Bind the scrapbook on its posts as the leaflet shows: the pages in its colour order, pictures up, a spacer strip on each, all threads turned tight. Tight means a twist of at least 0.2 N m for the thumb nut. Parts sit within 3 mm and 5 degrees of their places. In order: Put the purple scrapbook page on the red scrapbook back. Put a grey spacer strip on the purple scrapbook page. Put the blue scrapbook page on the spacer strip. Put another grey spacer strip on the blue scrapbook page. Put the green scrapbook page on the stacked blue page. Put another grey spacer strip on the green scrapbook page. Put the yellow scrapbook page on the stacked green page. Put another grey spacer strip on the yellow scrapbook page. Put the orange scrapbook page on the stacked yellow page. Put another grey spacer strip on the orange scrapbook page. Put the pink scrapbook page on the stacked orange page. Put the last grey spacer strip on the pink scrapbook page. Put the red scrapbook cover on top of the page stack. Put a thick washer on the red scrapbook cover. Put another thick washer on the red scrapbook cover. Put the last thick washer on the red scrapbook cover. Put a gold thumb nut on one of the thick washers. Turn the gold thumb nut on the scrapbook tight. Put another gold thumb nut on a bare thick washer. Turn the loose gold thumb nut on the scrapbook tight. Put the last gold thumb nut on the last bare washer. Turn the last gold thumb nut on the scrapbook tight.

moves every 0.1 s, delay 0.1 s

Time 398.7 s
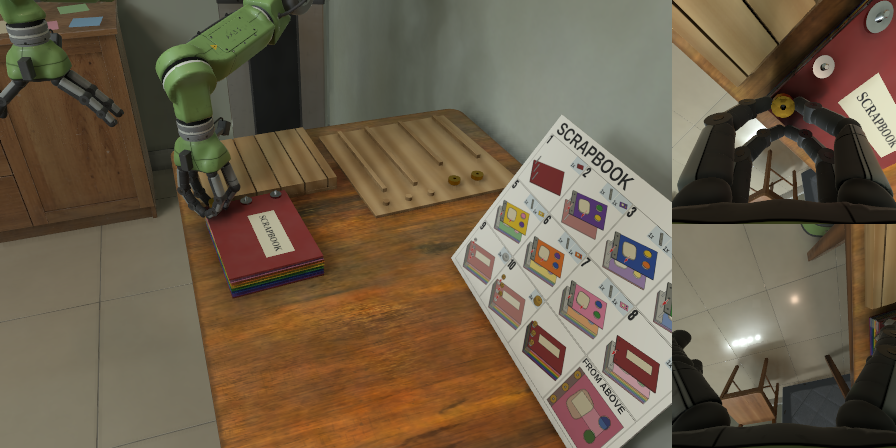C537 R374620476500600500600500505126t518400627i518603629m482601629r482397628e393569550 L440655464502600501592499461021t519517646i518480647m482495645r482507645e472575530

Lt500502500i500499500m500499500r500502500
Lt500502500i500498500m500498500r500502500
L501499501t500503500i500497500m500497500r500503500
Lt500507500i500493500m500487501r500513501
Lt500505500i500495500m500485501r500513501
Lt500502500i500498500m500487501
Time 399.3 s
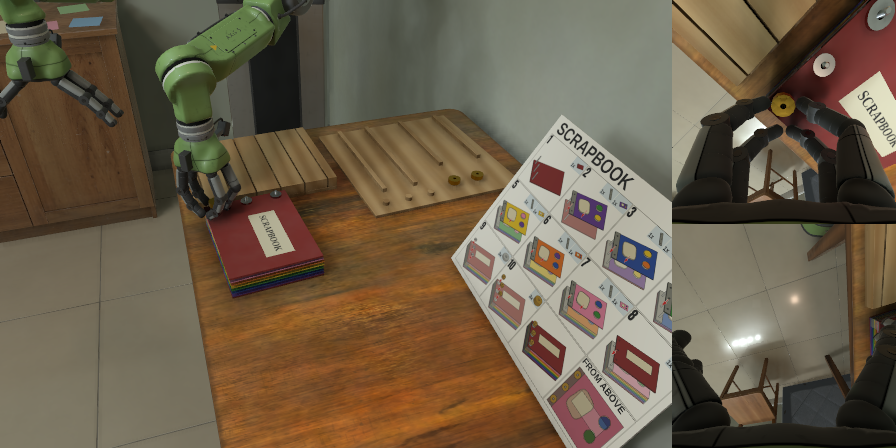C537 R374621476500600500600500505126t518400627i518603629m482601629r482397628e393569551 L440655463502600501592499460033t519523647i518474647m482487646r482515646e472575530

Li500502500r500506500
L502493502i500504500
L503484502499501501500i500502500m500498500r500502500
L515481505499498501500t499502500i500500499m500497500r500503500
L531485510500493500500i500499500
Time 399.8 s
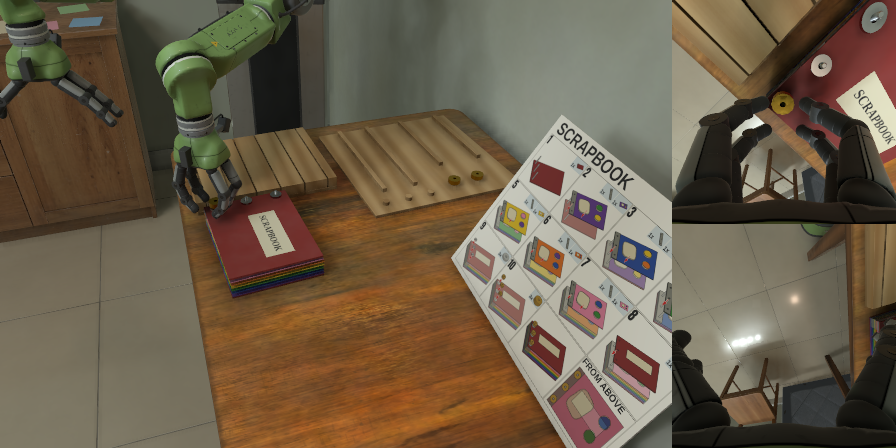C537 R374621476500600500600500505126t518400627i518603629m482601629r482397628e393569551 L440652463502600500592499460032t519524647i518476647m482477647r482523646e473575532

L546491514500489500500
L553496515500487500500
L555499516501486500500
L555500516501486500500
L555500516501486500500
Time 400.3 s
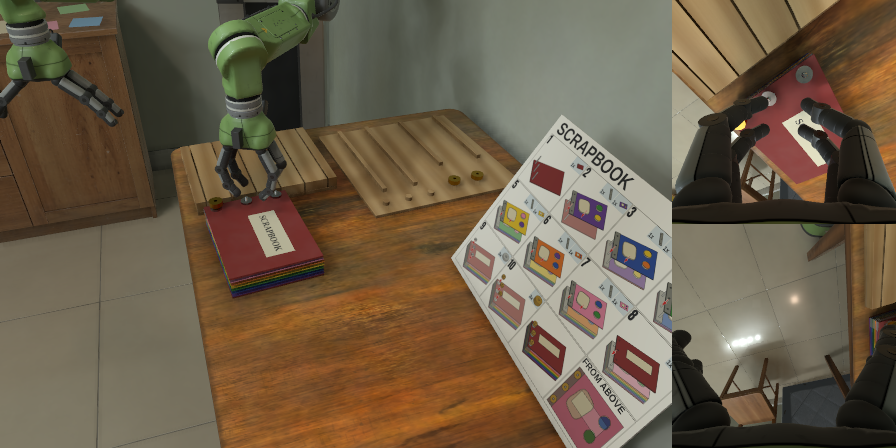C537 R375620476500600500600500505126t518400627i518603629m482601629r482397628e393569550 L465648471500600500598500480035t518526647i518475647m482475647r482526646e489583546

L555500516501486500500
L555500516500486500500
L555501516500486499500
L555500517501486499500
L555500516501487500500
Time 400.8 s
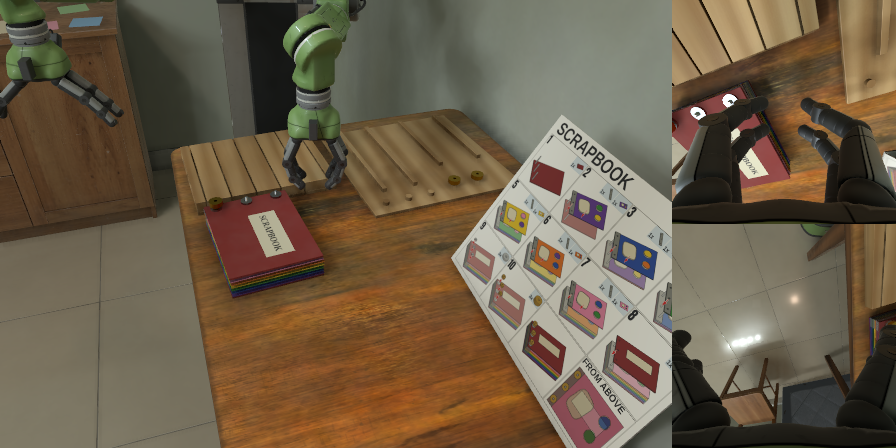C537 R375620476500600500600500505126t518400627i518603629m482601629r482397628e393569550 L490648478500600500600500503035t518526647i518475647m482475647r482526646e499586556

L554500516500487500500
L554500516500486499500
L554499516500486499500
L555499516500486500500
L554500516500487500500
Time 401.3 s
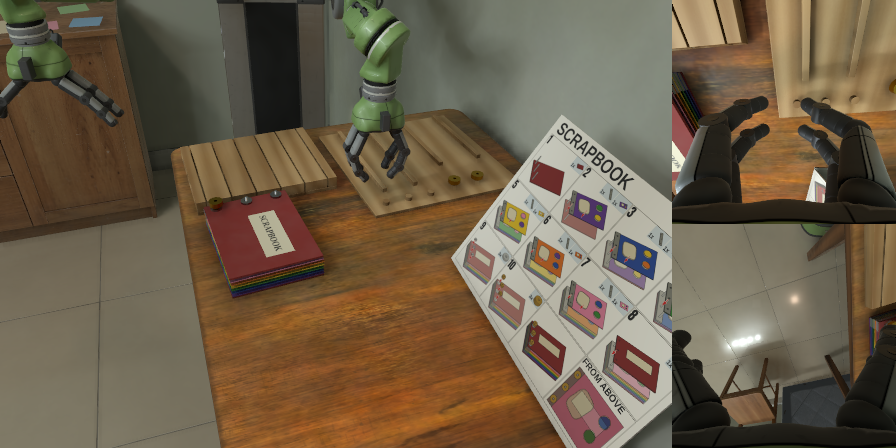C537 R375620476500600500600500505126t518400627i518603629m482601629r482397628e393569550 L522648487499600500595501530035t518526647i518475647m482475647r482526646e508587564

L554500516501487499500
L554500516501486499500
L553500516500486499500
L550501515500487499500
L546502514500489499500
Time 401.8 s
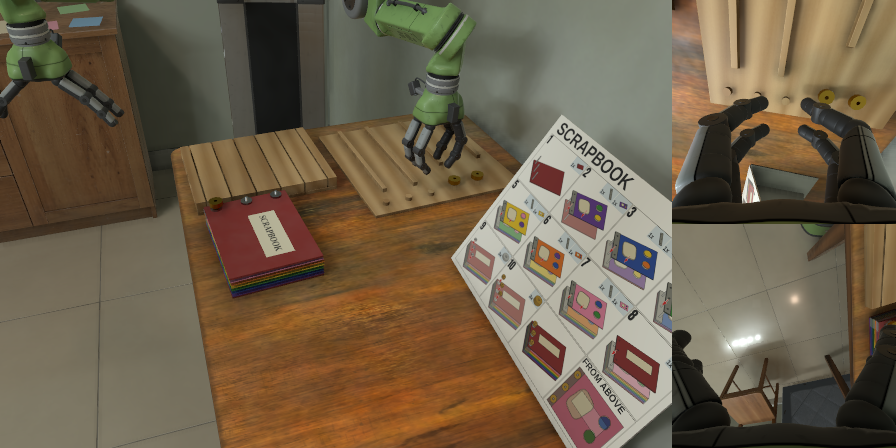C537 R375620476500600500600500505126t518400627i518603629m482601629r482397628e393569550 L547648495499600500586501550035t518526647i518475647m482475647r482526646e514587565

L533507510500492499500
L517513505
L505512502500498499500
L501505501
hold
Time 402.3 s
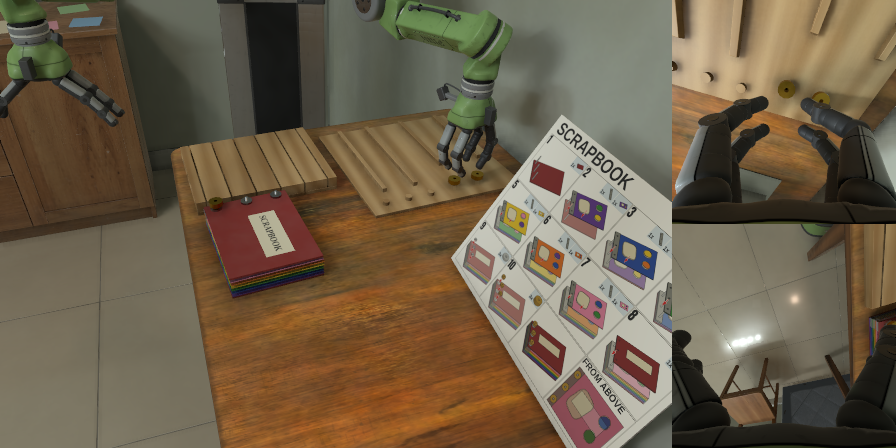C537 R375620476500600500600500505126t518400627i518603629m482601629r482397628e393569550 L562653499499600500580501561035t518526647i518475647m482475647r482526646e520588563

hold
hold
hold
hold
L498500500
hold
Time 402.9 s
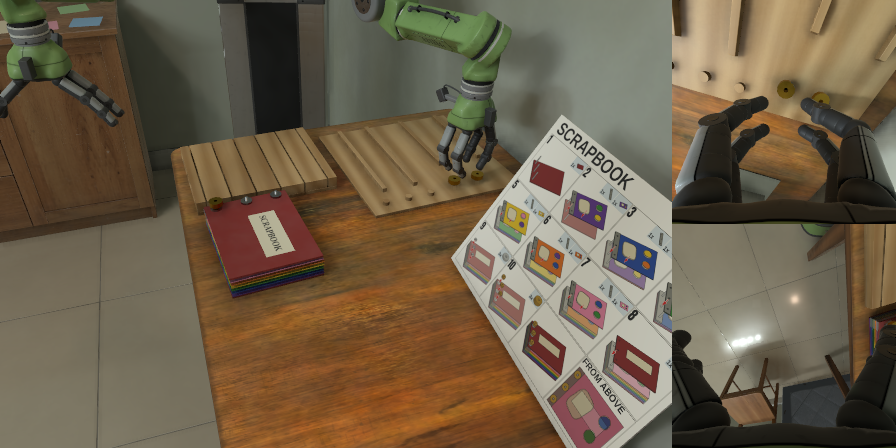C537 R375620476500600500600500505126t518400627i518603629m482601629r482397628e393569550 L562653499500600500579500561035t518526647i518475647m482475647r482526646e519588564

hold
hold
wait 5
L500508503e500498501
L501517506
L501520506
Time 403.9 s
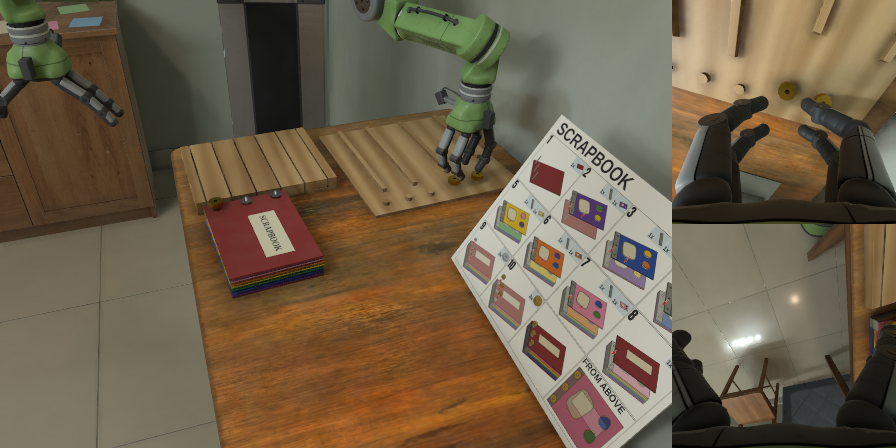C537 R375620476500600500600500505126t518400627i518603629m482601629r482397628e393569550 L562656499499600500579500561035t518526647i518475647m482475647r482526646e519588564

L500517503499499500500
L500513502
L500511502
L500506501
hold
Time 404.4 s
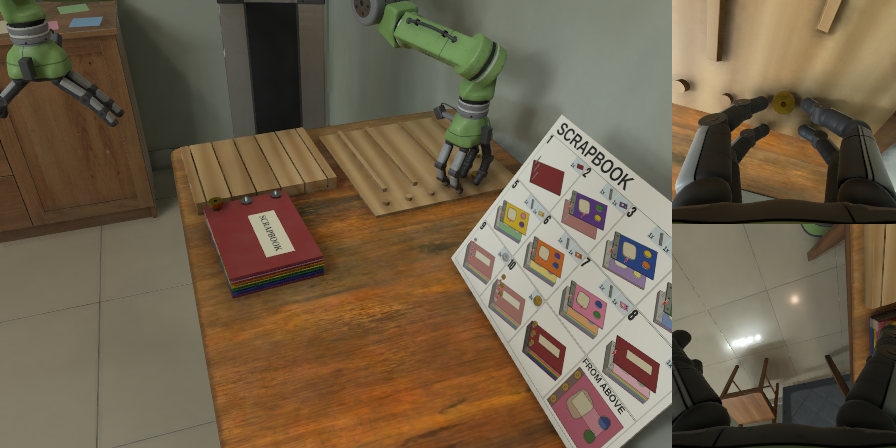C537 R375620476500600500600500505126t518400627i518603629m482601629r482397628e393569550 L562664500499600500579501562035t518526647i518475647m482475647r482526646e519590564

hold
Lt500497500i500503500m500503500r500498500
Lt500492500i500509500m500509500r500492500
Lt500488500i500513500m500512500r500488500
Lt500489500m500511500r500488500
Lt500498499i500505498m500504498r500497499
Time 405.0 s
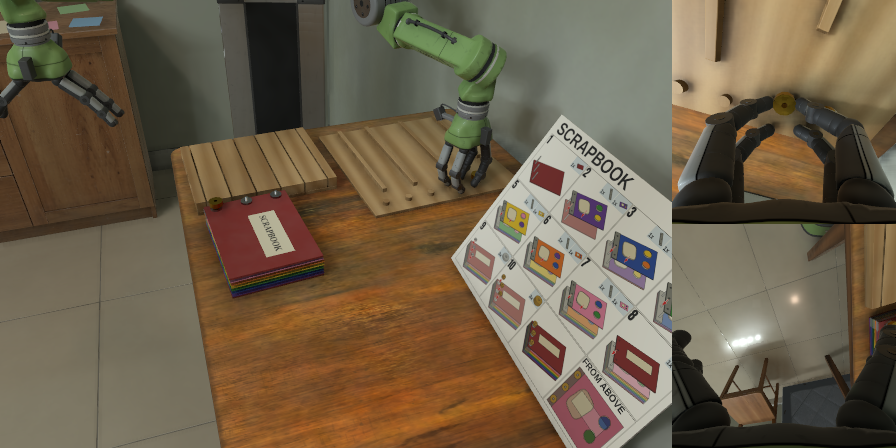C537 R375620476500600500600500505126t518400627i518603629m482601629r482397628e393569550 L562664500499600499579501562021t518518647i518482648m482483647r482518647e519591564

Lt500495497i500509495m500506497r500495497
Lt500492495i500514493m500508495r500493495
Li500513495
Lt500489497i500514496m500507498r500493498
Lr500497500
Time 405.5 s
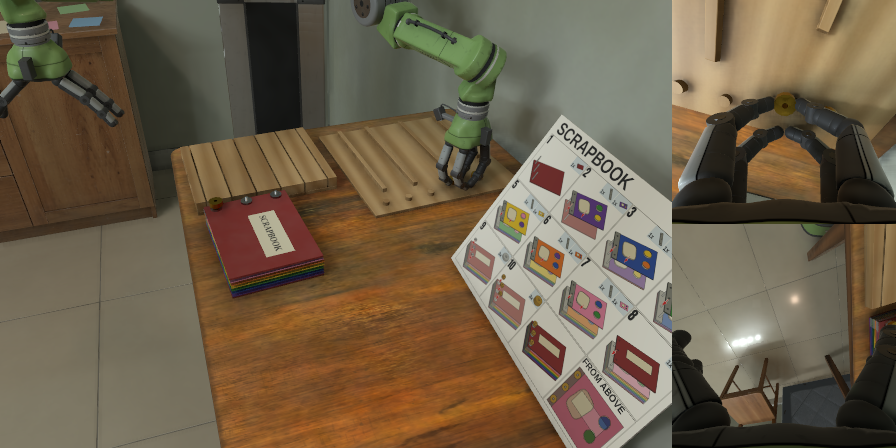C537 R375620476500600500600500505126t518400627i518603629m482601629r482397628e393569550 L562664500499600499579501562020t518518646i518483646m482493642r482508642e519591564

Lm500502500
L500498501e500493499
L500490501500501500500e500491499
L498481500500501501500
L490475498
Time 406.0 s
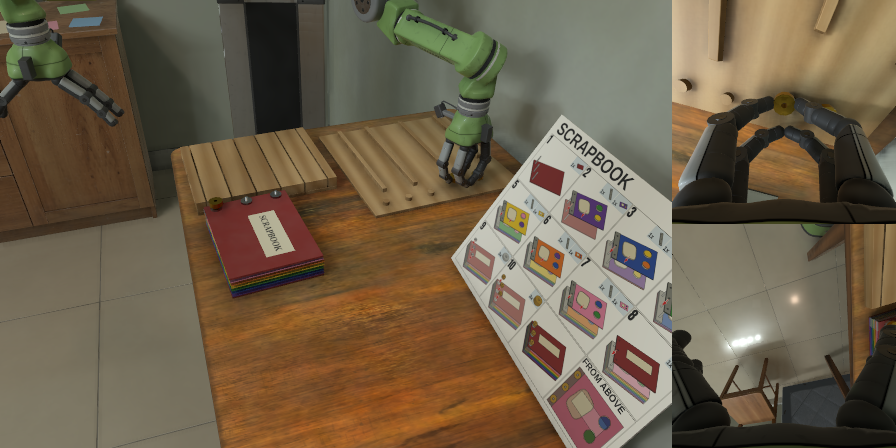C537 R375620476500600500600500505126t518400627i518603629m482601629r482397628e393568550 L562661500499600499579501561019t518517647i518482647m482494643r482508643e519588564

L480474496
L468480491
L457488487
L452492486
L451492486
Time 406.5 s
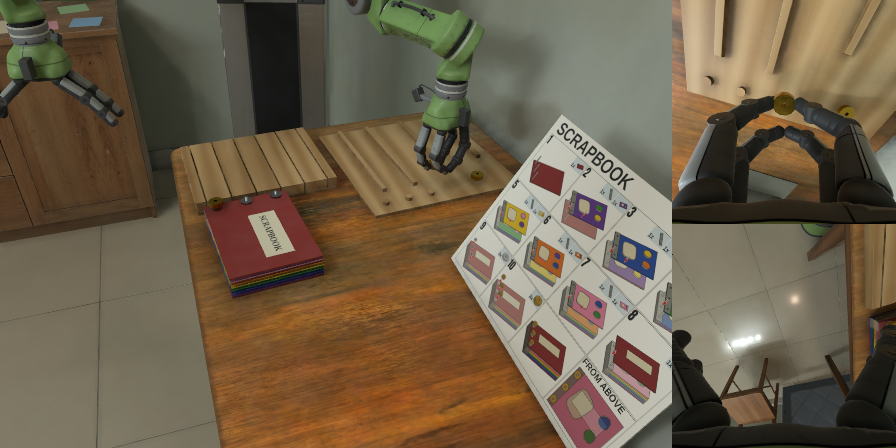C537 R375620476500600500600500505126t518400627i518603629m482601629r482397628e393568551 L547652496499600499579501561019t518517647i518482647m482494643r482508643e515585566

L451492486
L451492486
L452492486
L452492486500501500500
L452493486
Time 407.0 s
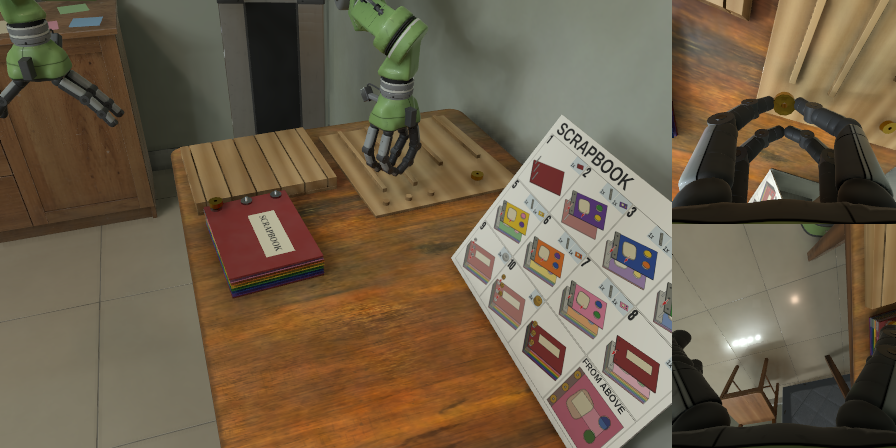C537 R375620476500600500600500505126t518400627i518603629m482601629r482397628e393568551 L521648487499600499579501561019t518517647i518482647m482494643r482508643e508583564

L452493487
L457493488
L463493489
L472495492
L481496495
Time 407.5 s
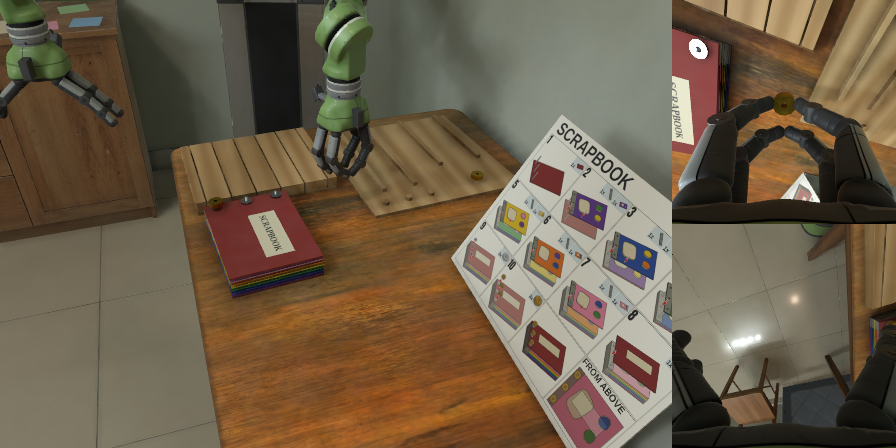C537 R375620476500600500600500505126t518400627i518603629m482601629r482397628e393568551 L499644480500600500580500560019t518517647i518482647m482494643r482508643e502580559

L491498498
hold
hold
hold
hold
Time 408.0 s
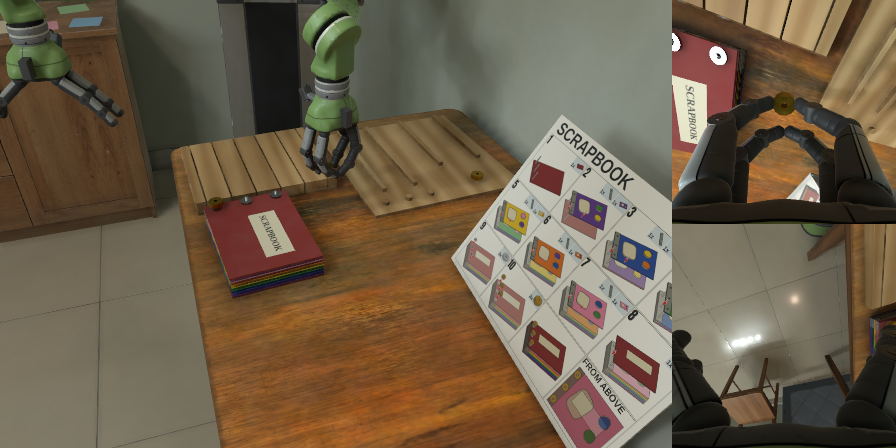C537 R375620476500600500600500505126t518400627i518603629m482601629r482397628e393568551 L495644479499600500580501560019t518517647i518482647m482494643r482508643e500579557

hold
L501499502
hold
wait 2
L490498497e497492494
L479496492500501501500e493490489
